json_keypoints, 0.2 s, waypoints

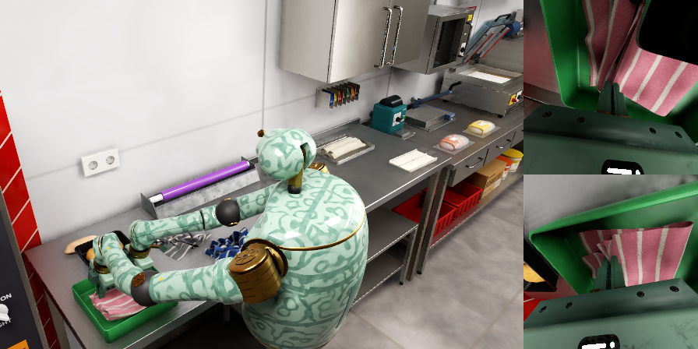R 567 50 47, 23 8 -97, -89 42 -18, 4. L 622 154 48, 24 7 -97, -89 42 -19, 2. Base. Camera -266 948 1105, 33 -81 -48, -92 -39 3
{"right": {"points": [538.9, 39.9, 163.0, 577.5, 44.8, 48.9, 556.5, 54.6, 44.6]}, "left": {"points": [592.9, 145.8, 163.9, 611.9, 158.5, 45.6, 631.5, 149.1, 49.8]}, "base": [0.0, 0.0, 0.000]}

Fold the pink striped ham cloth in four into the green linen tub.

{"right": {"points": [540.8, 38.2, 153.9, 579.6, 43.5, 39.8, 556.8, 54.2, 35.4]}, "left": {"points": [595.4, 144.9, 154.7, 614.8, 157.9, 36.6, 632.6, 149.5, 40.2]}}
